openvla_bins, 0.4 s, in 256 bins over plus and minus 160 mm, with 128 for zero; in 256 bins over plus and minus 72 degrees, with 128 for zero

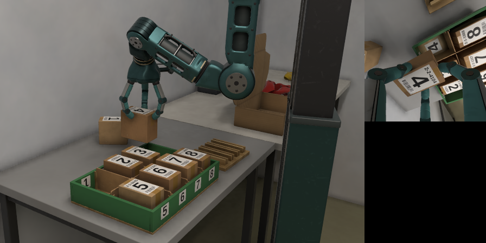R -111 -27 1184, -4 95 32, 2 33 -95, 60, tips 0 -39 152, 33 19 152, -33 19 152. Base. Camera 1333, 4 -95 -32

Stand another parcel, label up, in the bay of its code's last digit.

162 145 119 129 130 128 79 128 128 128 128 128 128 128 128 128 128 128 128
